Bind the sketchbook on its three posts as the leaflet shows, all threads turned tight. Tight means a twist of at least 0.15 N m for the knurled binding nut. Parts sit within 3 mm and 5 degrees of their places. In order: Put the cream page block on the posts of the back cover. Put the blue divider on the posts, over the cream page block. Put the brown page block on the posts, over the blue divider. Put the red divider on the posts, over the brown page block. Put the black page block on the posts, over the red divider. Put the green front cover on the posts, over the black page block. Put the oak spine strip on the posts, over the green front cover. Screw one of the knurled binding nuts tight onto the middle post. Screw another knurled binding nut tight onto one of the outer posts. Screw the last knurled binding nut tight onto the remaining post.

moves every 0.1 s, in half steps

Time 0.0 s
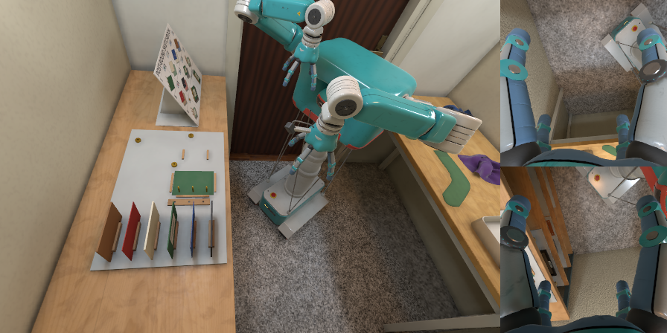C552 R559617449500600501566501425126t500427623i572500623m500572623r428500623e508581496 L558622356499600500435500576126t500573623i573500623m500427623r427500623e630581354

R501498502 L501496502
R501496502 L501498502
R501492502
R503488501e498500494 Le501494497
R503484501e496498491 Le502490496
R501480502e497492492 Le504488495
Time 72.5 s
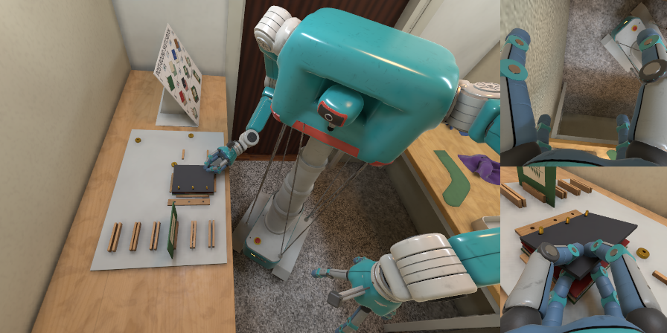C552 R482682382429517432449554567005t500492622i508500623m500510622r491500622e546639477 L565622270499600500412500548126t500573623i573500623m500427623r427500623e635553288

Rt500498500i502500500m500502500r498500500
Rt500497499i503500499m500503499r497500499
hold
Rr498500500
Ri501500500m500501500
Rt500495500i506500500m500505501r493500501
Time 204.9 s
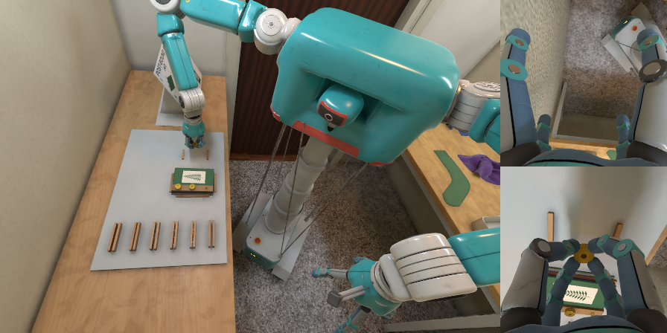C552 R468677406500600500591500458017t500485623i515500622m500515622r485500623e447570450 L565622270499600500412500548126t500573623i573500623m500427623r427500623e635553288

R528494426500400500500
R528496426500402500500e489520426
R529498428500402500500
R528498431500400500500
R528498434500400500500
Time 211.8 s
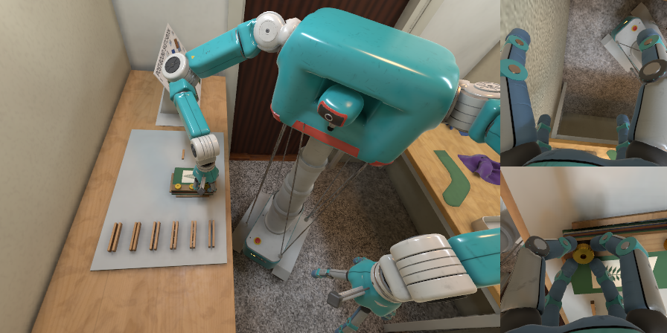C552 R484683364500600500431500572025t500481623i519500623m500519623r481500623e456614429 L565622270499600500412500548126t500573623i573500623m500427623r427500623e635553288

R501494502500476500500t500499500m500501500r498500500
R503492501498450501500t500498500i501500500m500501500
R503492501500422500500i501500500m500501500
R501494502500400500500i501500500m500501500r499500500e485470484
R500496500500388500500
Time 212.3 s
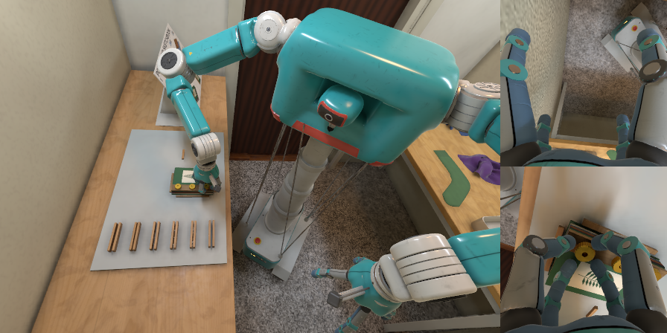C552 R484683364500600500403500526028t500479623i520500623m500520623r479500623e453610427 L565622270499600500412500548126t500573623i573500623m500427623r427500623e635553288

R501498502500386500500
R501498502500386500500
R501498502500388500500
R501496502500388500500e491470482
R499496503500386500500
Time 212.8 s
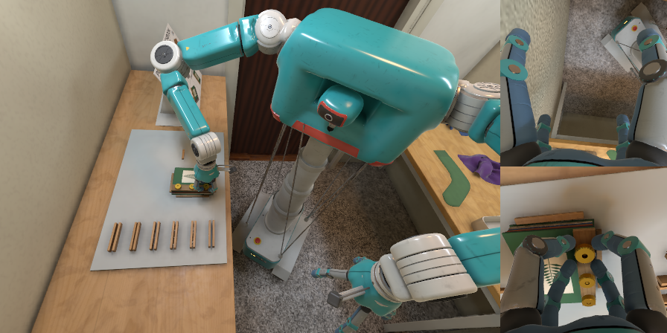C552 R484683365500600500430500429028t500479623i521500623m500521623r479500623e450603423 L565622270499600500412500548126t500573623i573500623m500427623r427500623e635553288

R500496500501386502500
R501498502501386502500
R501498502502386499500
R501498502502388499500
R500498500500388500500
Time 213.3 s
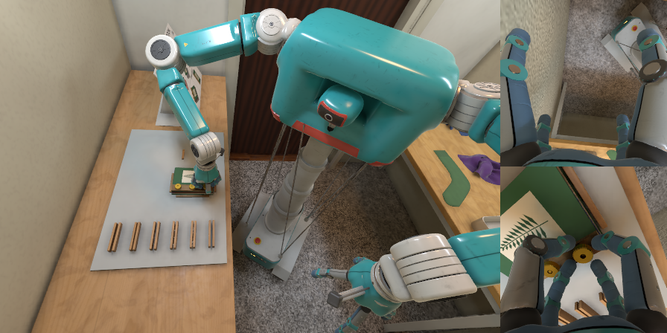C552 R484683365501600500538500407028t500479623i521500623m500521623r479500623e449597419 L565622270499600500412500548126t500573623i573500623m500427623r427500623e635553288

R501496502499386503500e497474481
R501496502501386502500
R501496502500386500500
R501498502500386500500
R501498502500386500500
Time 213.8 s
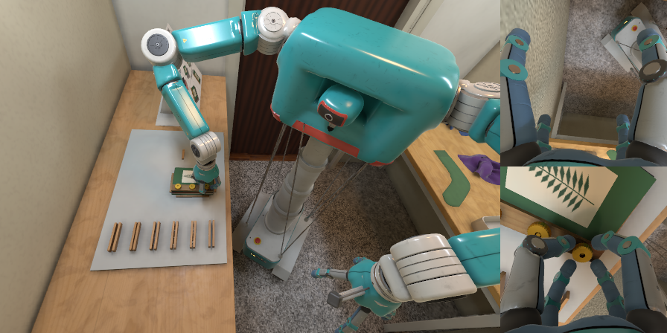C552 R484683365500600500597500477028t500479623i521500623m500521623r479500623e448590415 L565622270499600500412500548126t500573623i573500623m500427623r427500623e635553288

R501498502501388502500
R500496500501388502500
R500496500500386500500
R501498502500386500500e502474477
R501498502500386500500
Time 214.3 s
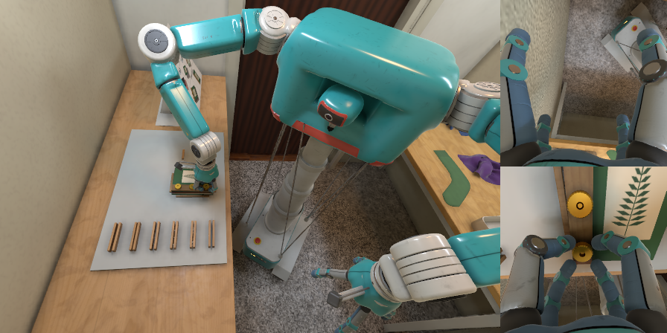C552 R484683365500600500560500580028t500479623i521500623m500521623r479500623e448585410 L565622270499600500412500548126t500573623i573500623m500427623r427500623e635553288

R503496501501386502500
R501496502501388502500
R501498502500386500500
R501498502500386500500
R501498502500394500500t500504500i496500500m500497500r504500500
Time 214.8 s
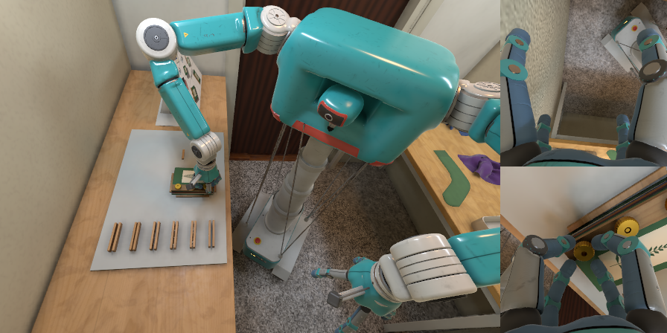C552 R484683365500600500469500595028t500479623i521500623m500521623r479500623e449579404 L565622270499600500412500548126t500573623i573500623m500427623r427500623e635553288

R501498502500434500500t500505500m500496500r505500500
R501500502500476500500i495500500
R501500502t500505500i501500500m500496500r505500500
Rt500499500i501500500m500496500r505500500
Rt500499500m500501500r505500500
Rt500503499i496500499m500497499r502500499
Rt500508497i489500496m500491496r508500495
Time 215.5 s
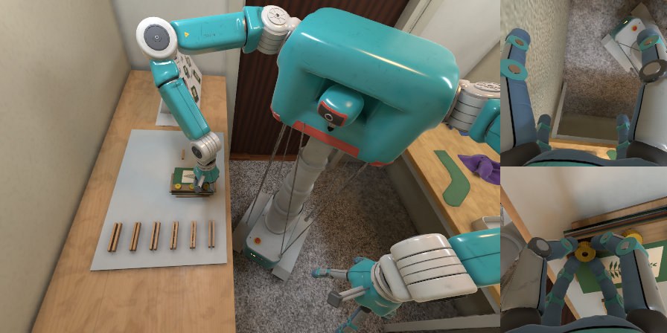C552 R484683365501600500443500582021t500482623i520500624m500517623r486500624e450578402 L565622270499600500412500548126t500573623i573500623m500427623r427500623e635553288

Rt500510496i486500494m500488494r511500493
R500498500
R498498501
Rr510500495
Rm500490495
Rt500510495i486500493m500488494r512500494
Rt500511494i485500492m500487493r513500493
R498498501500526500500t500512494i483500492m500485493r515500493
R498498501500574500500m500485492r515500492
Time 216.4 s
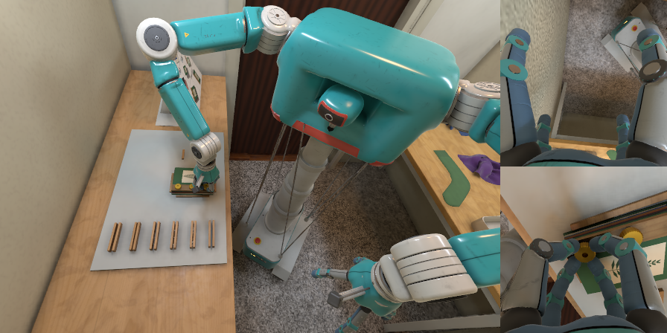C552 R484683365501600500455500589017t500485623i518500623m500515622r486500622e450578403 L566622270499600500412499548126t500573623i573500623m500427623r427500623e635553288

R498498501500606500500
R498498501500618500500
R497498502500620500500
R497498502500620500500
R497498502500620500500
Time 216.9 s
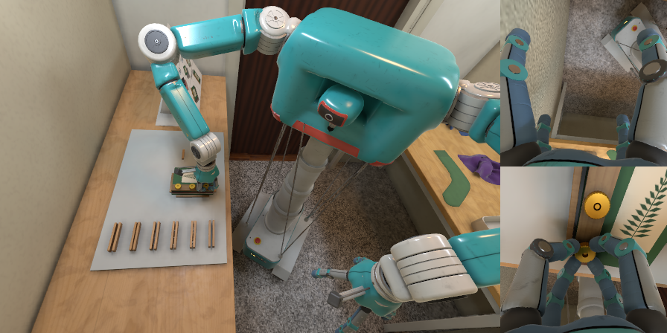C552 R484683364501600500557500582017t500485623i518500623m500515622r487500622e449585409 L566622270499600500412499548126t500573623i573500623m500427623r427500623e635553288

R498498504500620500500e498518516
R498498504500620500500
R499498503500620500500
R499498503500618500500
R499498503500618500500t500508496i488500494m499489495r509500496
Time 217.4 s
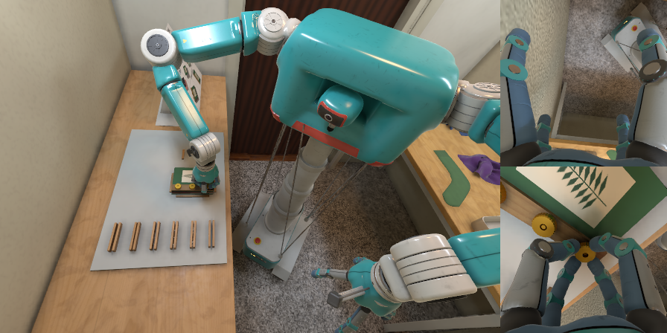C552 R484683365500600500599500485017t500485623i518500623m500515622r487500622e448590414 L565622270499600500412500548126t500573623i573500623m500427623r427500623e635553288

R502498503500618500500m499489495
R502498503498618501500m499489495
R504498502497618499500m499489495e503520515
R503498501499618498500t500510495i486501493m499488494r511501494
R503498501499618498500t500511495i485501493m499486493r513501494
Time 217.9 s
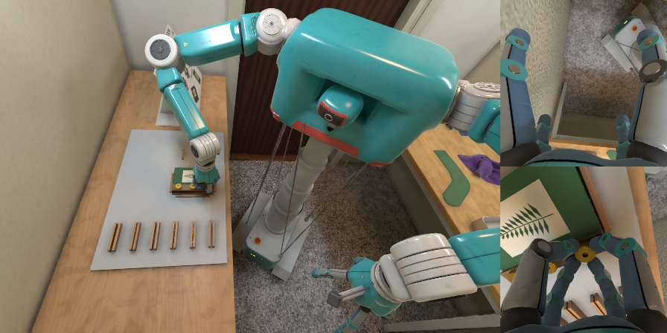C552 R484683365500600500532500405017t500485623i518500623m500515622r486500623e449596418 L565622270499600500412500548126t500573623i573500623m500427623r427500623e635553288

R503498501500618500500t500509496i488501495m499489495r509501496
R503498501500618500500t500510495i486501494m499488494r511501495
R503500501498618501500t500509495i487501494m499489494r510501495e506522513
R502500499497618499500t500510495i485501493m499487494r512501494
R502498499497618499500t500512494i484501492m498486493r513501493
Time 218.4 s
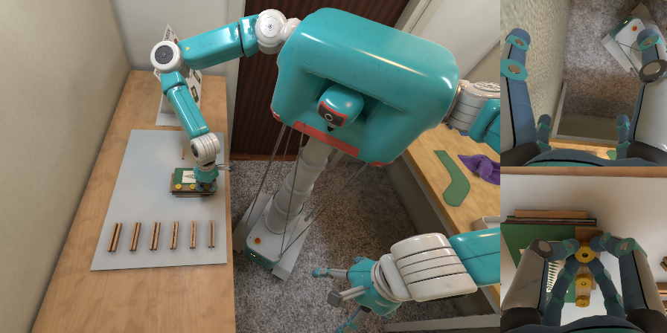C552 R484683365500600500430500429017t500485623i518500623m500515622r486500623e451602423 L565622270499600500412500548126t500573623i573500623m500427623r427500623e635553288

R500498500500618500500i483501492m498485493r514501493
R500498500500618500500i483501491m498485492r514501493
R500500500500618500500i483501491m498485492r513501493e510524515
R501500502498618501500t500508496i487501494m498489495r508501496
R499498503498618501500t500504498i494500498m499495498r504500498
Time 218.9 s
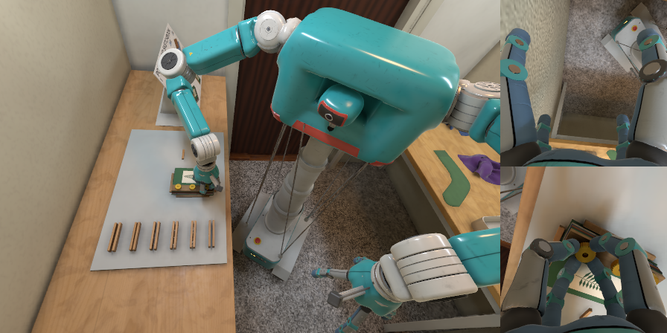C552 R484683364500600500402500519017t500485623i518500623m500515622r487500623e454610427 L565622270499600500412499548126t500573623i573500623m500427623r427500623e635553288

R498498501500618500500t500501500i500500501m500500501r501500500
R499500503500592500500t500499500i501500500m500502500r499500500e511522509
R499500503500546500500t500498500i502500500m500503500r498500500
Rt500497499i503500499m500504499r496500499
Ri503500499m500503500r497500500
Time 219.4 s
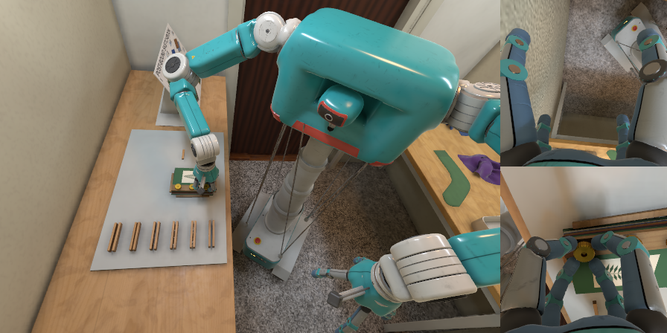C552 R484684364501600500433500574023t500481623i520500623m500518623r484500623e456615429 L565622270499600500412500548126t500573623i573500623m500427623r427500623e635553288

Ri501500500
R500496500500486500500i499500500
R500494500500464500500
R500492500498436501500
R500494500498408501500
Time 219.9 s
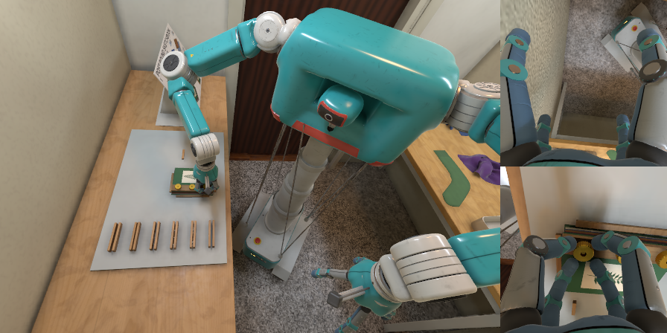C552 R484683364500600499411500546026t500480623i521500623m500519623r482500623e455613429 L565622270499600500412500548126t500573623i573500623m500427623r427500623e635553288

R500496500500392500500t500499500m500501500r497500500
R500498500501386502500
R501498502500386500500i501500500e488470479
R501496502500386500500m500501500
R501496502500386500500r499500500
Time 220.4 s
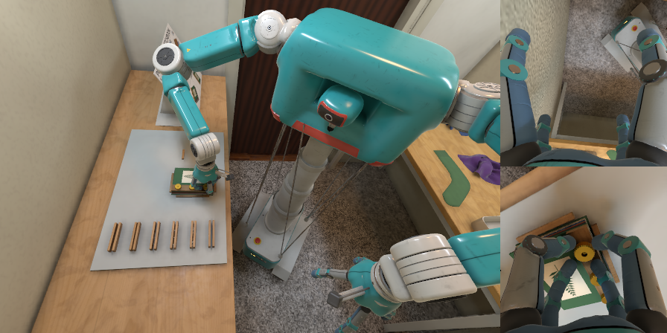C552 R484683364500600500416500446028t500479623i521500623m500520623r480500623e451605424 L565622270499600500412500548126t500573623i573500623m500427623r427500623e635553288

R501498502501386502500
R501498502501388502500
R501496502502388499500
R500496500502386499500e492472481
R500498500500386500500
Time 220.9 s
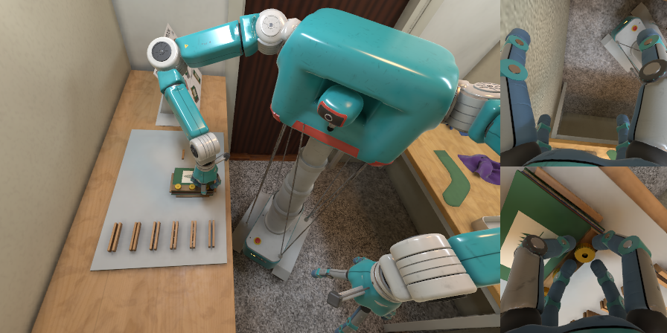C552 R484683364500600500506500400028t500479623i521500623m500521623r479500623e449599420 L565622270499600500412500548126t500573623i573500623m500427623r427500623e635553288

R501498502500386500500
R501496502500386500500
R501496502501386502500
R501498502501386502500
R501498502500386500500e498474479
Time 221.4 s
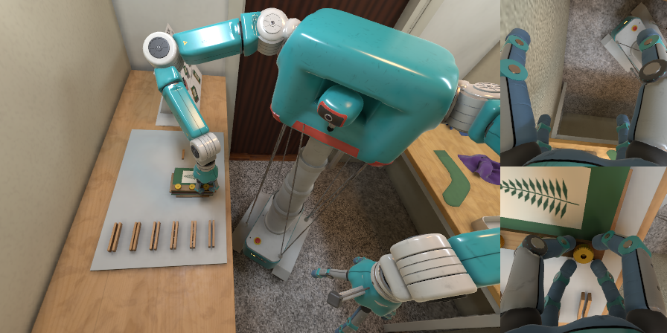C552 R484683364500600500585500447028t500479623i521500623m500521623r479500623e449593416 L565622270499600500412500548126t500573623i573500623m500427623r427500623e635553288

R501496502500386500500
R500496500500386500500
R501498502500386500500
R501498502501386502500
R501498502501386502500
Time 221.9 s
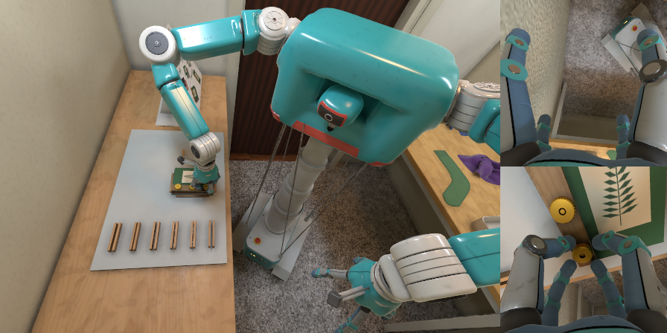C552 R484683365500600500582500558028t500479623i521500623m500521623r479500623e448587411 L565622270499600500412500548126t500573623i573500623m500427623r427500623e635553288

R501496502500386500500
R501496502500386500500
R501498502500386500500
R501498502500386500500e505476475
R501496502501386502500
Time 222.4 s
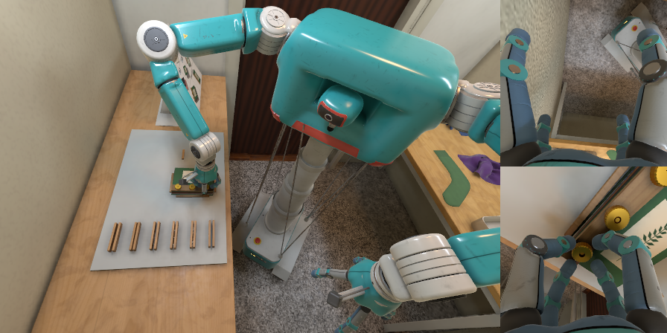C552 R484683365500600500489500599028t500479623i521500623m500521623r479500623e449581406 L565622270499600500412500548126t500573623i573500623m500427623r427500623e635553288

R501496502501386502500
R501498502500412500500t500504500i496500500m500496500r504500500
R501500502500458500500
R501502502i496500500r504500500
Rt500499500i495500500m500496500r505500500
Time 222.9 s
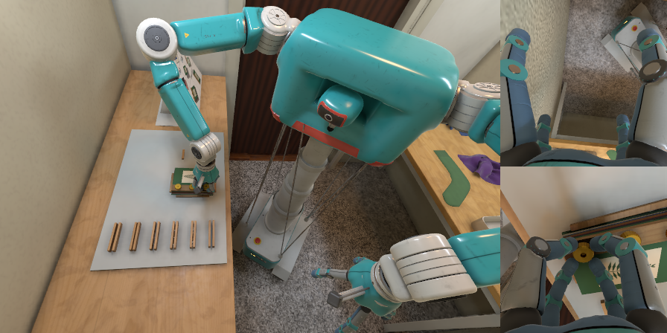C552 R484684365500600500442500582022t500482623i518500623m500517623r483500623e450578402 L565622270499600500412500548126t500573623i573500623m500427623r427500623e635553288

R499498503500500500500m500496500
Ri501500500m500496500r505500500
Ri501500500m500495500r499500500
R501498502t500501499i496500498m500498499r504500498
R500498500500508500500t500505498i490500496m500493496r509500496
R500498500500550500500t500507498i487500495m500491495r512500495
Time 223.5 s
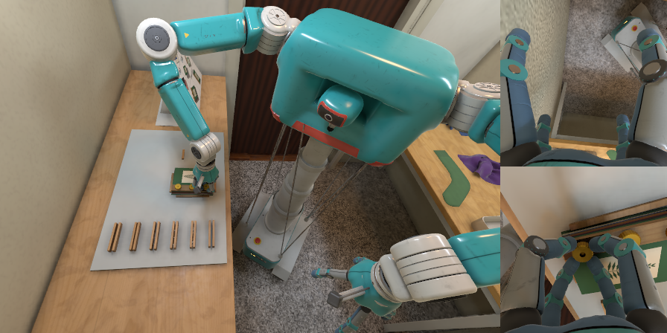C552 R484684365500600500444500583020t500481622i517500623m500514623r484500623e450579403 L565622270499600500412500548126t500573623i573500623m500427623r427500623e635553288

R503498501497592499500t500508497i488500495m500489494r513500494
R501498502497614499500i488500495
R500498500499618498500i488500494r513500493
R500498500500618500500i487500494
R498498501500618500500r514500493
